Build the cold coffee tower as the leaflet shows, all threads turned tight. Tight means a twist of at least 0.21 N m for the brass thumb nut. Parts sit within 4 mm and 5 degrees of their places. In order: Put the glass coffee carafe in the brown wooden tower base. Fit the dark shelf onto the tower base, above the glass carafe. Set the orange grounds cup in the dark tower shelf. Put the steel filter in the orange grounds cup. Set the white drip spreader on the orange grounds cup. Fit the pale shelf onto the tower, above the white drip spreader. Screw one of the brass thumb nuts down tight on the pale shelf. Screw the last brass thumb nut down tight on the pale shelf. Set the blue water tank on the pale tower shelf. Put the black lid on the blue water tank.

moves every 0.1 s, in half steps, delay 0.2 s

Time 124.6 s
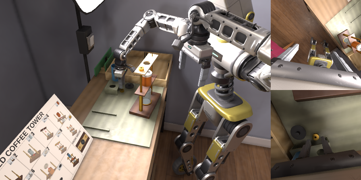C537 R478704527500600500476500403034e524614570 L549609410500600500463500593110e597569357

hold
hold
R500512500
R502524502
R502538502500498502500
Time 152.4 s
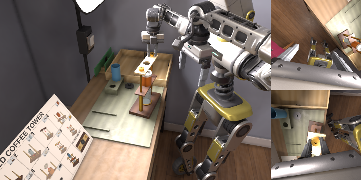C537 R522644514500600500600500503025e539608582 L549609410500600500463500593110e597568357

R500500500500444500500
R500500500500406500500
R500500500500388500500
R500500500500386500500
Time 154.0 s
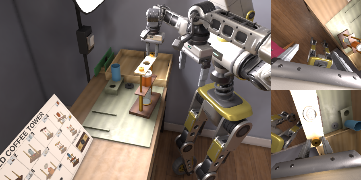C537 R522645514500600501402500518036e538608581 L549609410500600500463500593110e597568357

R500500500500386498500
R498500500500384498500
R500500500500384500500
R500500500500386500500
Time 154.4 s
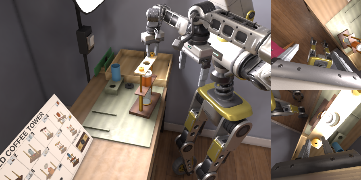C537 R522644514500600500415500447036e538608581 L549609410500600500463500593110e597567357

R500500500500386500500
R500500500500394498500
R500500500500432500500
R500500500500474500500
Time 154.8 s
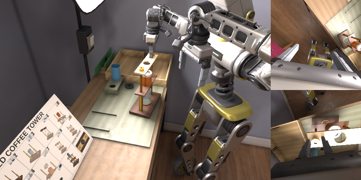C537 R522644514500600500492500400036e538609581 L549609410500600500463500593110e597568357

hold
hold
R500500500500510500464
R500500500500526500500
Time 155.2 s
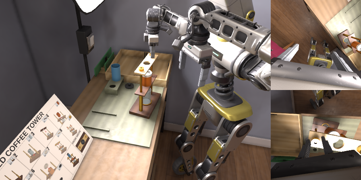C537 R522644514500600500504500400036e538609581 L549609410500600500463500593110e597568357

R500500498500564500500
R500500498500600500500
R500500498500618502500
R500500500500620502500
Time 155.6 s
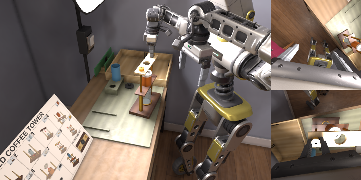C537 R522645514500600500461500408027e538609581 L549609410500600500463500593110e597567357

R500500498500620502500
R500500498500622502500
R500500498500622502500
R500500498500622502500
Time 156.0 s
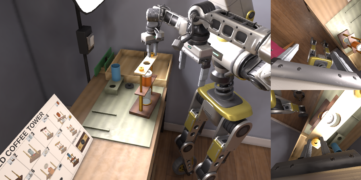C537 R522645514500600501407500462027e538609581 L549609410500600500463500593110e597567357

R500500498500622502500
R500500498500620502500
R500500498500620502500
R500500498500622502500
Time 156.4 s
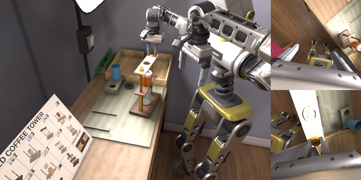C537 R522645514501600500418500558026e538609581 L549609410500600500463500593110e597567357

R500500500502622502500
R500500500502622502500e502496500
R500500500502622502500
R500500500502612502500
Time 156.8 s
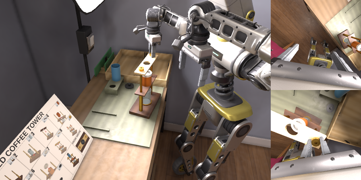C537 R522645514500600500494500600026e538609582 L549609410500600500463500593110e597567357

R500500500502570500500
R500500500502526500500
hold
hold
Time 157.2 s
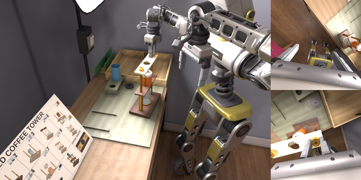C537 R522645514500600500546500589026e539609582 L549609410500600500463500593110e597567357

R500500500500522500500
R500500500500542500500
R500500500500532500500
hold
